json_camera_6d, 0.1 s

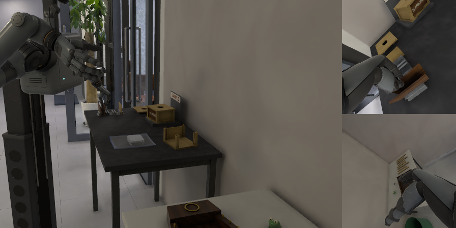R -227 -175 1034, 92 20 34, 15 63 -76, 96, tips 17 -13 122, 29 106 123, 6 107 125, -18 107 121. L -474 -66 2341, -20 95 23, -94 -12 -32, 0, tips 16 -39 123, 24 -55 125, 6 -54 124, -13 -53 121. Base. Camera 1460, 2 -96 -26
{"right": {"position": [-0.227, -0.175, 1.034], "rotation": [0.371, -0.750, -0.547, 0.145, 0.629, -0.764], "gripper": 0.096, "thumb": [0.017, -0.013, 0.122], "index": [0.029, 0.106, 0.123], "middle": [0.006, 0.107, 0.125], "ring": [-0.018, 0.107, 0.121]}, "left": {"position": [-0.474, -0.066, 2.341], "rotation": [0.276, 0.280, -0.920, -0.941, -0.118, -0.318], "gripper": 0.000, "thumb": [0.016, -0.039, 0.123], "index": [0.024, -0.055, 0.125], "middle": [0.006, -0.054, 0.124], "ring": [-0.013, -0.053, 0.121]}, "base": [0.000, 0.000, 0.000]}

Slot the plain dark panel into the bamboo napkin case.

{"right": {"position": [-0.227, -0.175, 1.034], "rotation": [0.371, -0.750, -0.547, 0.145, 0.629, -0.764], "gripper": 0.096, "thumb": [0.017, -0.013, 0.122], "index": [0.029, 0.106, 0.124], "middle": [0.006, 0.107, 0.125], "ring": [-0.018, 0.107, 0.121]}, "left": {"position": [-0.474, -0.066, 2.340], "rotation": [0.276, 0.280, -0.920, -0.941, -0.118, -0.318], "gripper": 0.000, "thumb": [0.022, -0.070, 0.108], "index": [0.022, -0.034, 0.116], "middle": [0.006, -0.046, 0.120], "ring": [-0.013, -0.048, 0.119]}, "base": [0.000, 0.000, 0.000]}
